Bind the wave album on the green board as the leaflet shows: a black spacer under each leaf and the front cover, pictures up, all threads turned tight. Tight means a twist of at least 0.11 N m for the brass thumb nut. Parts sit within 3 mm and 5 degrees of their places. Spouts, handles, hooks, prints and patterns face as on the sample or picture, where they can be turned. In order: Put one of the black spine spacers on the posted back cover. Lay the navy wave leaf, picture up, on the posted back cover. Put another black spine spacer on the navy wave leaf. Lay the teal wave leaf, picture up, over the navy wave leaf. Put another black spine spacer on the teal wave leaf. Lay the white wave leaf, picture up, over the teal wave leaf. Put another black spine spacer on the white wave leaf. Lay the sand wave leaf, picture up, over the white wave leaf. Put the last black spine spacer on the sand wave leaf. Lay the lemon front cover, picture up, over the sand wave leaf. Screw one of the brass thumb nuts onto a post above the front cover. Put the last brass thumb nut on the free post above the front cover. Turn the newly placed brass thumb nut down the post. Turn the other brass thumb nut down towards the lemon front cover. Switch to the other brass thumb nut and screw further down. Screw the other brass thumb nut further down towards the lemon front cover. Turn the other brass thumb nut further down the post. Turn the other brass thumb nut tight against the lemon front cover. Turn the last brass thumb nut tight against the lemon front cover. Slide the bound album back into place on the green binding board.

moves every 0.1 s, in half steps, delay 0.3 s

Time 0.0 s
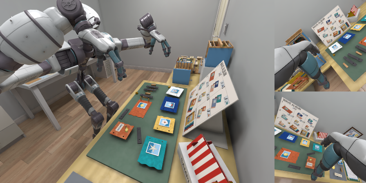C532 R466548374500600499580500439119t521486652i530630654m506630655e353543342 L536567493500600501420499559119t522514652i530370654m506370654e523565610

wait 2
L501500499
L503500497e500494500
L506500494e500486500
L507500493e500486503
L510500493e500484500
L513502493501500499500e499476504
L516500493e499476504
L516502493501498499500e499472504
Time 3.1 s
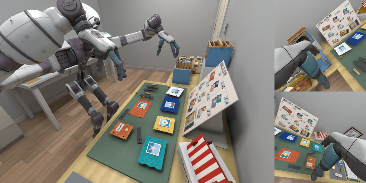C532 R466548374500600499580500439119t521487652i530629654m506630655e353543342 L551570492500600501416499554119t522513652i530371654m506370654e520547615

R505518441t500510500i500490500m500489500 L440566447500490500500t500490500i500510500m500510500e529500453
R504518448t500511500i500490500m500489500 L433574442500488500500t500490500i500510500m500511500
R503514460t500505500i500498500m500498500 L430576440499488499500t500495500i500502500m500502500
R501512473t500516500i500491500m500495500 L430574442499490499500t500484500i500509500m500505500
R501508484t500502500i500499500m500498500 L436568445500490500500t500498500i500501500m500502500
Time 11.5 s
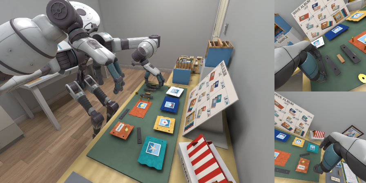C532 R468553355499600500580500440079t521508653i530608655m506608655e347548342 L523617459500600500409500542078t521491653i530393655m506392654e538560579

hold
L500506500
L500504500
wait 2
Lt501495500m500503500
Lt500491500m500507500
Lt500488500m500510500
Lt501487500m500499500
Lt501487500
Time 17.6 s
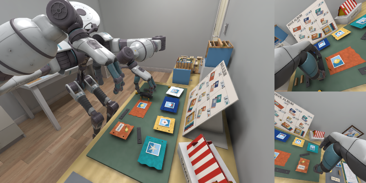C532 R468553355499600500580500440079t521508653i530608655m506608655e347548342 L505607424500600500405500533060t521481653i530395655m506407654e541555528

L496506484
L496506487
L497506492
L499504496
hold
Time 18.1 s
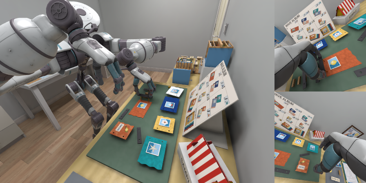C532 R468553355499600500580500440079t521508653i530608655m506608655e347548342 L504608419500600500405500533060t521481653i530395655m506407654e540556523

hold
L501502499
L503504500
L503506500
L504506501
hold
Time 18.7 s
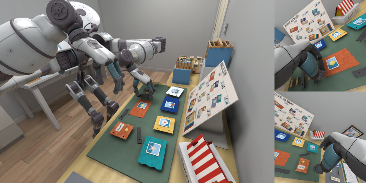C532 R468553355499600500580500440079t521508653i530608655m506608655e347548342 L503609418500600500405500533060t521481653i530395655m506407654e540557522

L503504500
L500504500
L500506500
L500506500
L500504500
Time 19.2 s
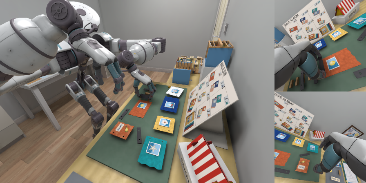C532 R468553355499600500580500440079t521508653i530608655m506608655e347548342 L504611418500600500405500533060t521481653i530395655m506407654e540558522

hold
hold
L500504500e500496500
L500508500e500498500
L500508500
L500506500
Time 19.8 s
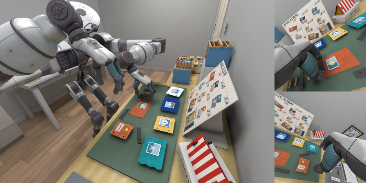C532 R468553355499600500580500440079t521508653i530608655m506608655e347548342 L504612418500600500405500533060t521481653i530395655m506407654e540558522

hold
hold
hold
L500506500
L500514500
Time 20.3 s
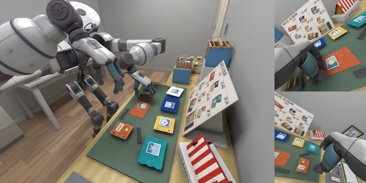C532 R468553355499600500580500440079t521508653i530608655m506608655e347548342 L504613418500600500405500533060t521481653i530395655m506407654e540558522

L500520500
L500520500
L500518500
L500516500
L500510500
L500506500
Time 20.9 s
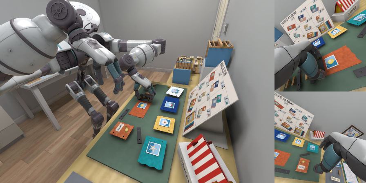C532 R468553355499600500580500440079t521508653i530608655m506608655e347548342 L504617418500600500405500533060t521481653i530395655m506407654e540560522

hold
L500502500
hold
hold
Lt501493499i500507500m500498500
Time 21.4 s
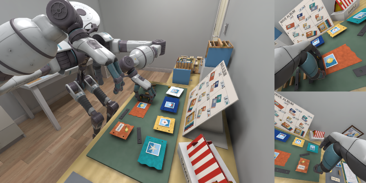C532 R468553355499600500580500440079t521508653i530608655m506608655e347548342 L504619418500600500405500533060t521481653i530395655m506407654e540562522

Lt501501500i500502500m500492501
Lt501510500i500497500m500486501
Lt501514500i500495500m500486501
Lt500514500i500494500
Lt500509500i500495500m500496500
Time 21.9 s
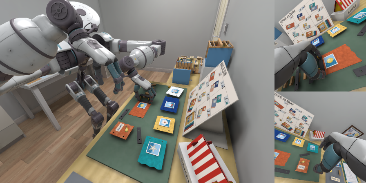C532 R468553355499600500580500440079t521508653i530608655m506608655e347548342 L504619418500600500405500533061t521481653i530395655m506404654e540562522

Lt500502500
hold
hold
L500496500t500499500i499499499
L500490500
